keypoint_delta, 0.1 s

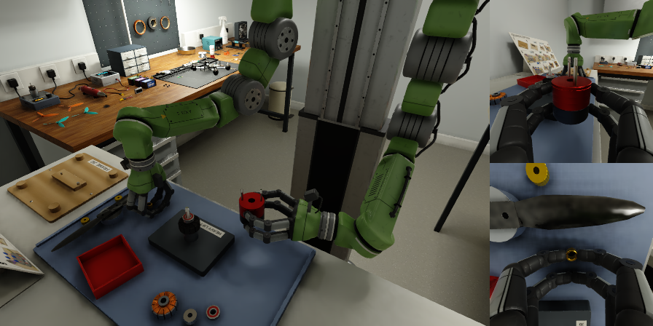R -247 542 576, 0 100 0, 54 0 84, 11, tips 18 -13 130, 18 14 130, -18 6 130, -18 -6 130. L 20 460 487, -96 0 29, 29 0 96, 50, tips 19 32 146, 18 -33 146, -18 -33 146, -18 33 145. Base. Camera 549, 0 56 83, 100 0 0

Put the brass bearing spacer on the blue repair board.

R500500500506500510494500490t500503498i500496498m500495498r500505498 L500500500495499486504499514t500460483i499556466m499556467r499446473 B500500500
